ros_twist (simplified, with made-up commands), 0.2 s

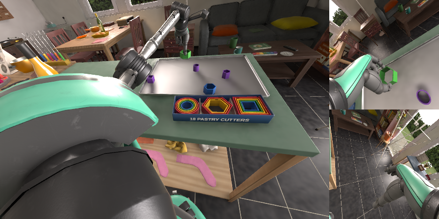R 462 -259 365, -1 0 -100, 100 0 -1, 96, tips 15 -12 123, 21 106 124, 4 106 125, -13 107 122, -28 104 102. L 594 640 89, 0 -1 -100, -66 -76 1, 33, tips 15 -13 124, 15 -79 125, 6 -43 66, -9 -40 59, -21 -39 54. Base. Head 57 40. Camera 119 71 354, 30 64 -70, 83 -54 -14

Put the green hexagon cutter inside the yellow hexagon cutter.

right_twist: {linear: {x: 0.000, y: 0.000, z: 0.000}, angular: {x: 0.00, y: 0.00, z: 0.00}}
right_gripper: {position: 0.096}
right_thumb: {thumb_x: 0.000, thumb_y: 0.000, thumb_z: 0.000}
right_index: {index_x: 0.000, index_y: 0.000, index_z: 0.000}
right_middle: {middle_x: 0.000, middle_y: 0.000, middle_z: 0.000}
right_ring: {ring_x: 0.000, ring_y: 0.000, ring_z: 0.000}
right_little: {little_x: 0.000, little_y: 0.000, little_z: 0.000}
left_twist: {linear: {x: -0.061, y: -0.131, z: 0.007}, angular: {x: -0.03, y: -0.03, z: -0.63}}
left_gripper: {position: 0.018}
left_thumb: {thumb_x: 0.000, thumb_y: 0.000, thumb_z: 0.000}
left_index: {index_x: 0.000, index_y: 0.000, index_z: 0.000}
left_middle: {middle_x: 0.000, middle_y: 0.000, middle_z: -0.009}
left_ring: {ring_x: -0.004, ring_y: -0.004, ring_z: -0.006}
left_little: {little_x: -0.002, little_y: -0.005, little_z: -0.005}
cmd_vel: {linear: {x: 0.000, y: 0.000}, angular: {z: 0.00}}
head: {pan: 0.00, tilt: 0.00}
